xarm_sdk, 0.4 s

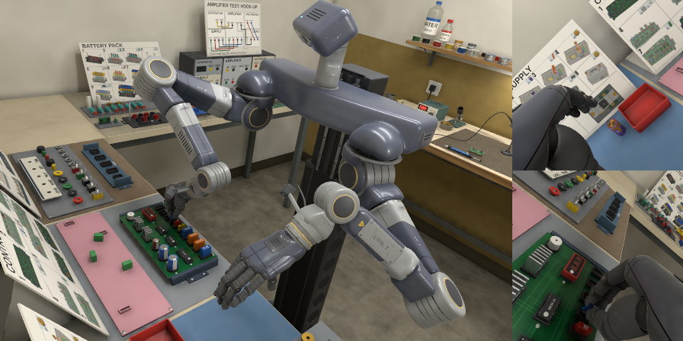R 341 -197 57, 4 -12 -99, 2 -99 12, 0, tips 15 41 123, 23 54 125, 6 54 124, -10 43 56, -22 42 51. L 440 236 191, 19 -4 -98, -96 20 -20, 96, tips 15 12 123, 21 -106 124, 4 -106 125, -13 -107 122, -28 -104 102. Base. Camera 832 599 741, -62 -62 -48, -75 64 14
right.set_servo_cartesian([341.5, -196.9, 56.7, 173.3, -1.9, 1.6])
right.set_gripper_position(0)
right.move_thumb(15.0, 41.0, 123.1)
right.move_index(23.1, 54.1, 124.8)
right.move_middle(6.2, 54.2, 124.4)
right.move_ring(-10.0, 43.3, 55.7)
right.move_little(-21.8, 41.6, 51.0)
left.set_servo_cartesian([440.3, 235.7, 191.2, -168.7, -0.1, -101.6])
left.set_gripper_position(850)
left.move_thumb(15.1, 12.0, 123.1)
left.move_index(21.1, -105.7, 124.2)
left.move_middle(4.0, -106.2, 125.3)
left.move_ring(-12.5, -106.9, 121.5)
left.move_little(-28.1, -104.4, 102.2)
base.move(0.0, 0.0, 0.0)

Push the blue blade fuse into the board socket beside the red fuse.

right.set_servo_cartesian([342.3, -196.1, 54.9, 173.9, -0.8, 0.8])
right.move_thumb(21.9, 84.1, 94.0)
right.move_index(17.7, 28.2, 109.8)
right.move_middle(4.1, 30.8, 109.0)
right.move_ring(-10.4, 42.7, 55.7)
right.move_little(-21.2, 41.2, 51.8)
left.set_servo_cartesian([440.2, 235.6, 191.3, -168.7, 0.0, -101.6])
base.move(0.0, -0.1, 0.0)
